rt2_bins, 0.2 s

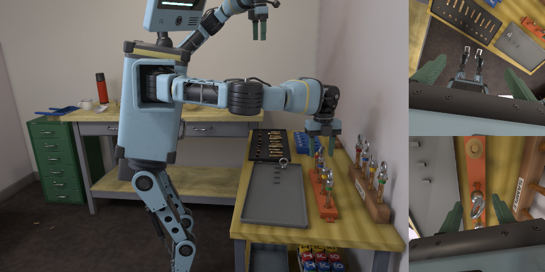R 565 -378 139, 0 -1 -100, 99 -13 1, 55. L 453 26 536, 1 0 -100, 0 -100 0, 110. Base. Camera 71 -1334 558, 8 95 -31, 99 -10 -6

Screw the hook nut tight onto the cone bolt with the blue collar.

0 128 128 128 127 130 212 128 128 128 128 128 128 128 0 128 128 128
